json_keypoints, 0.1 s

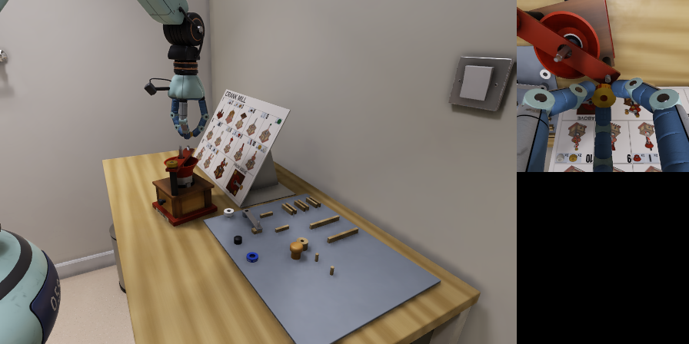R 419 302 203, -3 -1 -100, 48 88 -2, 19, tips 0 -17 146, 16 9 146, -14 9 146. Base. Camera 210 -494 428, 43 81 -39, 89 -46 3
{"arm": {"points": [422.2, 303.4, 323.2, 409.8, 285.2, 203.6, 428.5, 319.3, 202.8], "thumb": [0.0, -17.2, 146.3], "index": [16.1, 8.9, 146.5], "middle": [-14.3, 8.6, 145.9]}, "base": [0.0, 0.0, 0.000]}

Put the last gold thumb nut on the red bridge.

{"arm": {"points": [421.2, 307.6, 311.2, 412.7, 296.6, 191.4, 424.0, 317.9, 191.1], "thumb": [0.0, -4.8, 140.6], "index": [-1.6, -1.3, 136.6], "middle": [1.3, 1.1, 137.1]}, "base": [-0.1, 0.0, 0.000]}
